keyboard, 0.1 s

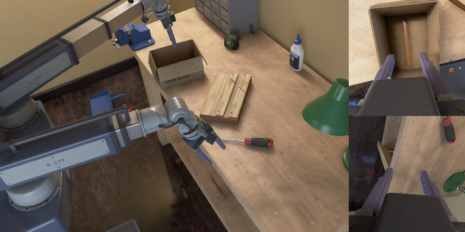R -13 937 794, 37 92 11, 73 -36 58, 52. L -148 953 1472, 14 99 4, 25 0 -97, 46. Camera 1138, -10 69 72, 99 15 0

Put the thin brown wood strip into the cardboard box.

esc
